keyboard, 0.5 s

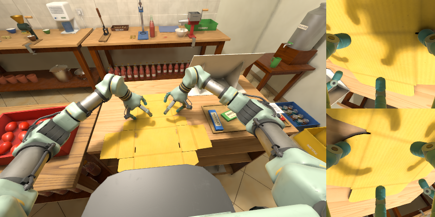R 39 519 487, -43 90 0, -90 -43 1, 91, tips 0 -54 147, 46 27 147, -46 27 147. L -110 519 458, 40 90 16, -83 43 -35, 98, tips 0 64 147, 46 -27 147, -46 -27 147. Base. Camera 1415, 0 73 68, 100 0 0

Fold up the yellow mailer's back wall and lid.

R> d8 r26 s2 q1 j3 x27 thumb 0 1 0 index -8 -4 0 middle 8 -4 0 L> d4 r25 s15 i3 e4 l1 x36 thumb 0 -7 0 index -8 5 0 middle 8 4 0
